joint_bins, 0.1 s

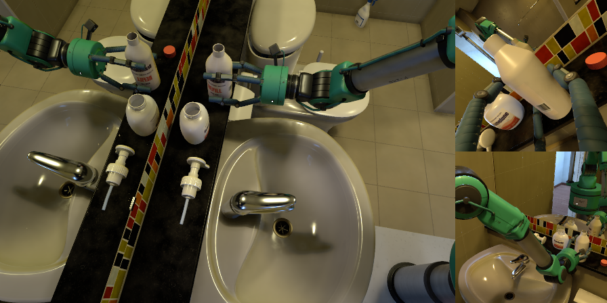R joints 30 17 67 63 143 57 19, 906 -342 72, 100 0 -9, 0 -100 0, 94. Torso joints 204. Camera 777 157 689, 7 -43 -90, -98 -17 0

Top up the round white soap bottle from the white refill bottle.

128 127 128 128 128 127 126 153 128
